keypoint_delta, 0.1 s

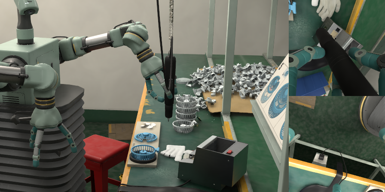R -295 614 1378, 0 100 0, 23 0 97, 142, tips 0 -82 147, 71 41 147, -71 41 147. L 91 512 1660, 51 83 -21, 72 -28 64, 45, tips 0 31 146, 27 -16 146, -26 -15 146. Base. Camera 786, 0 30 95, 100 -1 0

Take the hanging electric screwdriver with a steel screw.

R500500500 L500500500484506486516494514t500473487i467519480m533519479 B500500500
